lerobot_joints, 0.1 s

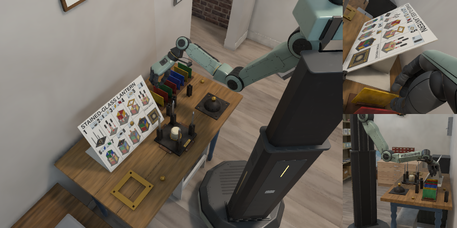R joints -46 27 75 43 -83 -70, 388 542 146, -3 17 -98, -46 87 17, 12, tips 19 41 149, 31 72 150, 8 72 150, -13 48 79. Torso joints 747. Base. Camera -712 537 1285, 61 -4 -79, -5 -100 1
{"j1.pos": -46.1, "j2.pos": 27.0, "j3.pos": 75.4, "j4.pos": 42.9, "j5.pos": -83.2, "j6.pos": -70.3, "grip.pos": 10, "thumb_x.pos": 19.1, "thumb_y.pos": 40.9, "thumb_z.pos": 148.7, "index_x.pos": 30.8, "index_y.pos": 72.0, "index_z.pos": 150.4, "middle_x.pos": 8.0, "middle_y.pos": 71.6, "middle_z.pos": 150.0, "ring_x.pos": -13.4, "ring_y.pos": 48.3, "ring_z.pos": 79.4, "t1.pos": 747.0, "forward.pos": 0.0, "left.pos": 0.0, "turn_left.pos": 0.0}

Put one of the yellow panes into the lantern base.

{"j1.pos": -46.9, "j2.pos": 30.1, "j3.pos": 68.3, "j4.pos": 44.9, "j5.pos": -84.4, "j6.pos": -79.8, "grip.pos": 10, "thumb_x.pos": 19.0, "thumb_y.pos": 41.0, "thumb_z.pos": 148.7, "index_x.pos": 30.7, "index_y.pos": 71.9, "index_z.pos": 150.5, "middle_x.pos": 8.1, "middle_y.pos": 71.8, "middle_z.pos": 150.2, "ring_x.pos": -13.4, "ring_y.pos": 48.4, "ring_z.pos": 79.8, "t1.pos": 747.0, "forward.pos": 0.0, "left.pos": 0.0, "turn_left.pos": 0.0}
